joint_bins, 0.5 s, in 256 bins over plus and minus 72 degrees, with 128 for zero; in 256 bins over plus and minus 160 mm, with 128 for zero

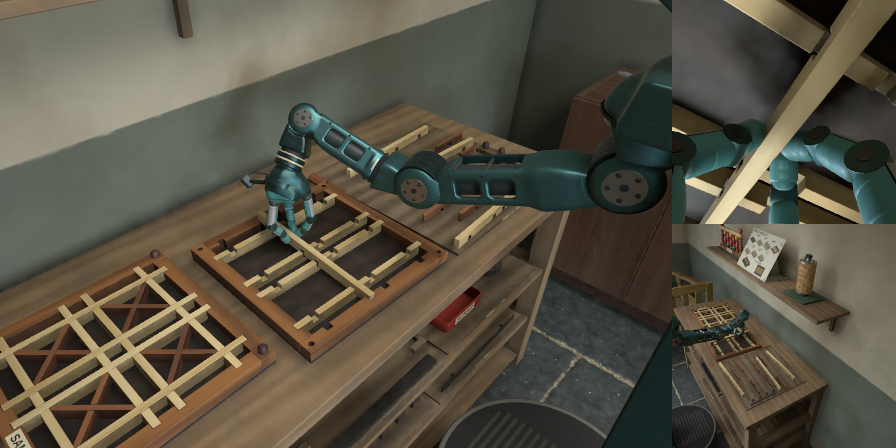R joints -16 65 46 42 -100 122, 609 236 46, -13 2 -99, -2 -100 -2, 6, tips 0 -22 152, 5 3 149, -5 3 149. Torso joints 491. Base. Camera -98 803 745, 57 -56 -60, -70 -71 0

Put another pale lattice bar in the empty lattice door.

128 128 129 128 128 128 15 128 128 128 128 128 128 128 128 128 128 128 128 128
